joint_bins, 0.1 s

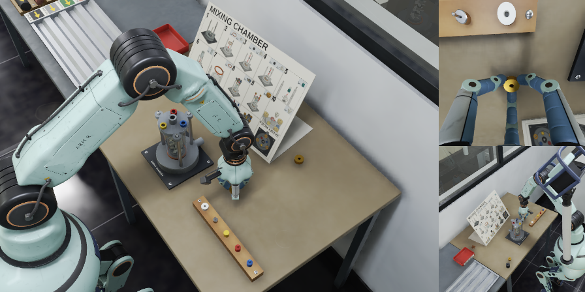R joints 11 36 108 4 26 -72, 439 -91 29, 0 0 -100, 54 84 0, 22, tips 0 -19 146, 16 9 146, -16 9 146. Torso joints 219. Base. Camera -9 -684 1235, 33 49 -81, 82 -57 -1

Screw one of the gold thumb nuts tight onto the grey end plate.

127 119 129 127 135 107 13 128 128 128 128 128 128 128 128 128 128 128 128 128
